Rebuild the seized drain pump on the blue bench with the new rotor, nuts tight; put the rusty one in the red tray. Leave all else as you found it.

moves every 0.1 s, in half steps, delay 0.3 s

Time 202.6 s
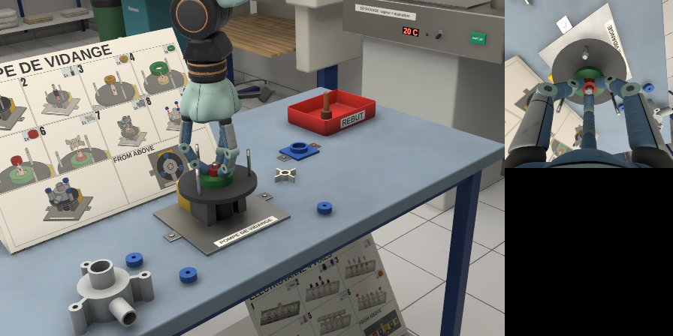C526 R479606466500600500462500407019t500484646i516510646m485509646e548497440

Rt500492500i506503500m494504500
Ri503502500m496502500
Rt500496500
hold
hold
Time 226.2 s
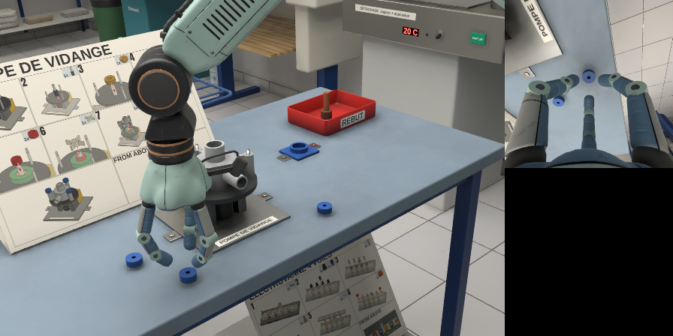C526 R469618422500600500482500402035t500475647i522512647m478513647e538502421

R502524501
R502528501
R499526502
R500524500
R500520500
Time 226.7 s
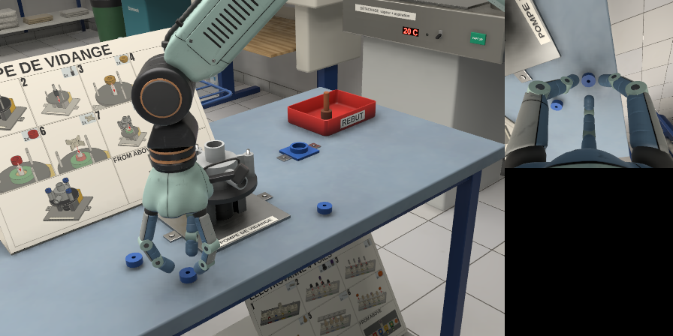C526 R469621422500600500482500402035t500475647i522512647m478513647e537503421

R500512500
hold
hold
hold
Rt500506500i496498500m504497500
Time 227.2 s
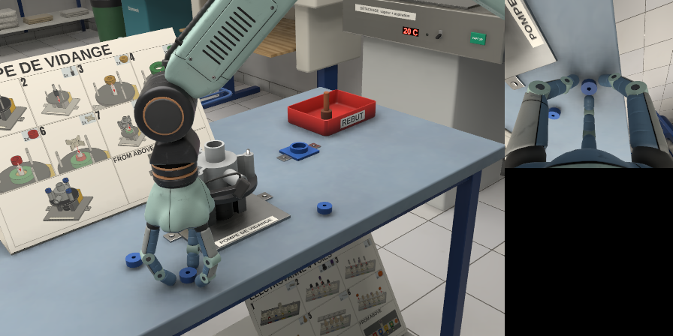C526 R469626422500600500482500402035t500475647i522512647m478513647e535506422

hold
Rt500506500i496498500m504497500
Rt500506500i496497500m504497500
Rt500505500i496497500m504497500
Rt500501500i498499500m502499500
Rt500504498i496498498m505497498
Rt500507496i491495495m509495495
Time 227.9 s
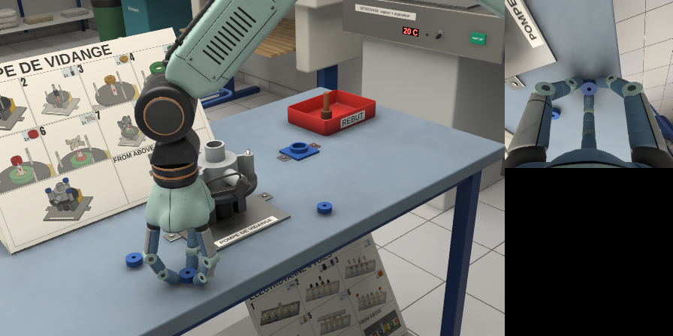C526 R469626422500600500482500402023t500481647i518510647m482510647e535506422

Rt500510495i488493493m512493493
Ri489494494
R500490500500498500500i490494495
R500472500500490500500t500508496m511494495
R500448500500478500500
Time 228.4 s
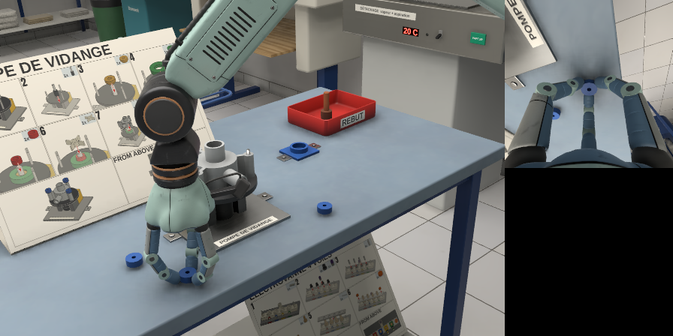C526 R469626422500600500482500402020t500483646i516509646m484509646e535506422

R501426503500462500500
R503408508500450500500
R503392515500446500500
R504388531500446500500
R506396553500446500500
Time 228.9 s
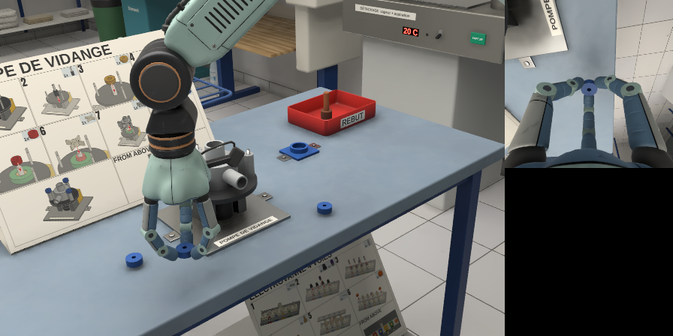C526 R469614422500600500504500400020t500483646i516509646m484509646e539501421

R509422577500446500500
R510462600501448498500
R510498600501448498500
R508522583500446500500
R506530557500446500500
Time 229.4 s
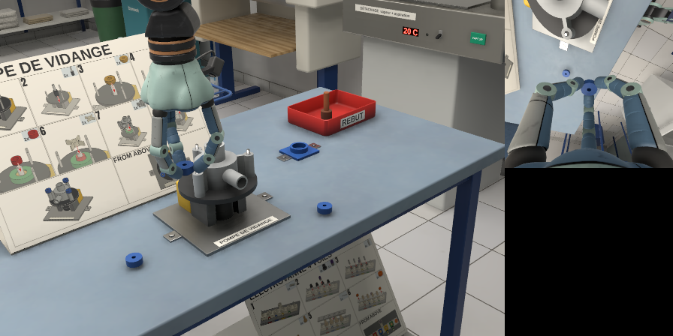C526 R471588437499600500552500415020t500483646i516509646m484509646e550490425

R503532529502448501500
R501524512502460501500
R501512503502480501500
hold
hold
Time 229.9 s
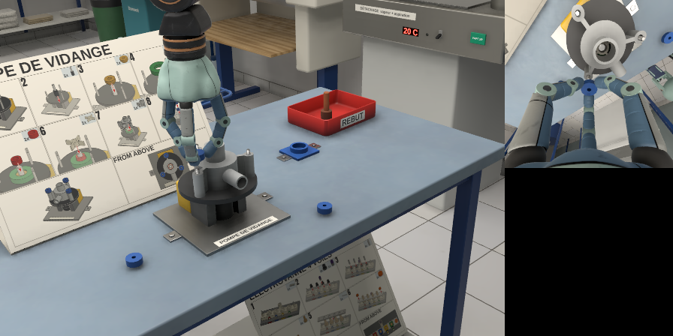C526 R472594453500600500586500449020t500483646i516509646m484509646e549493433

hold
R498502499
R499506502
R498510504
R498512504
R499512502
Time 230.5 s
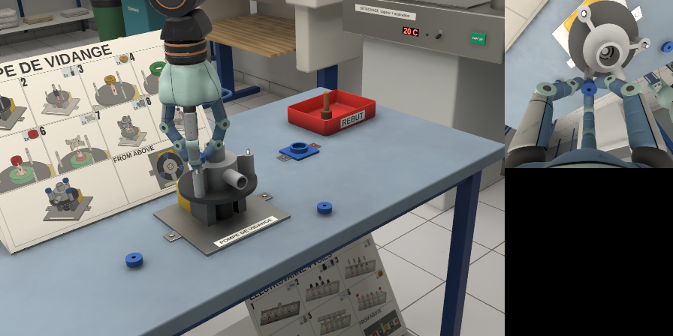C526 R472595453500600500588500453020t500483646i516509646m484509646e548494433

R500510500
hold
hold
hold
R502500501501548498500
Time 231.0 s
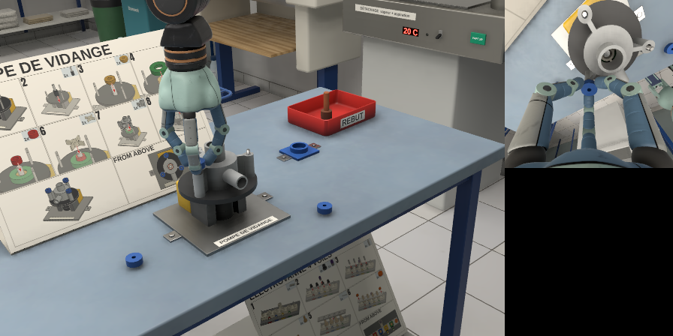C526 R472598454500600500588500453020t500483646i516509646m484509646e547495434

R502500501503596499500
R502500501508616497500
R500500500513616498500t500508497m511492494
R501502498516616499500
R501500498517614502500
